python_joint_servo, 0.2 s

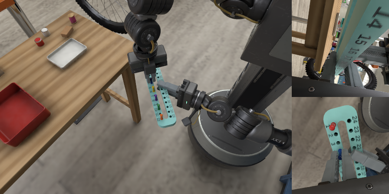R joints -24 124 23 129 -63 25 106, 373 -418 92, -3 8 -100, -66 74 8, 7. L joints 45 -16 -74 84 -16 -13 -47, 364 -382 60, 3 -100 -4, 1 -4 100, 16. Torso joints 573. Camera 700 -224 612, -42 -28 -86, -50 87 -4
right.servo_j([-0.413, 2.165, 0.395, 2.245, -1.092, 0.429, 1.856])
right.gripper.move(0.007)
left.servo_j([0.778, -0.278, -1.286, 1.462, -0.286, -0.223, -0.815])
left.gripper.move(0.016)
torso.move(0.573)

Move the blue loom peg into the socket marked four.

right.servo_j([-0.414, 2.190, 0.404, 2.276, -1.095, 0.401, 1.895])
right.gripper.move(0.000)
left.servo_j([0.770, -0.278, -1.285, 1.462, -0.265, -0.200, -0.832])
left.gripper.move(0.000)
